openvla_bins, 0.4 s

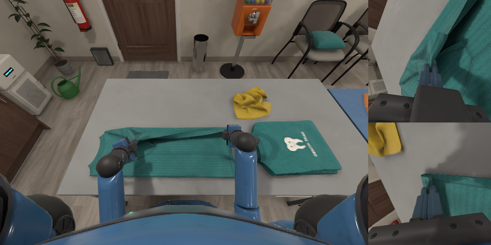R 219 49 759, -1 -11 99, 0 99 11, 4. L -238 94 695, 0 -20 98, 42 89 19, 4. Base. Head 0 56. Camera 1488, 0 -56 -83

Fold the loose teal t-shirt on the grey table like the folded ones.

129 135 130 132 128 128 4 127 141 129 131 129 120 5 128 128 128 128 128
